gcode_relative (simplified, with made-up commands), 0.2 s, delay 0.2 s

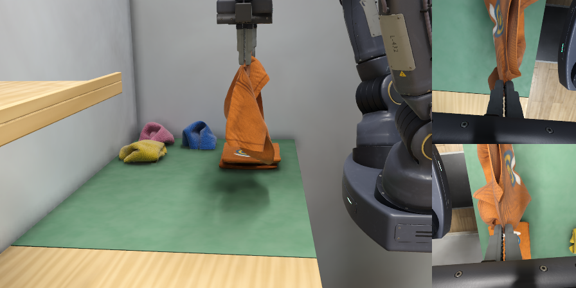R 417 -81 1125, -1 5 -100, 100 0 0, 3. L 417 104 1125, 0 -5 -100, -100 0 0, 2. Base. Camera 355 1081 1192, 13 -96 -25, -99 -12 -2

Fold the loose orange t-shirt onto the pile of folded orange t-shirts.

T1 G91 G1 X0.1 Y0.5 Z-16.3 A0.0 B0.0 C0.0 S0.0
T2 G91 G1 X0.2 Y0.8 Z-15.0 A0.0 B0.0 C0.0 S1.6
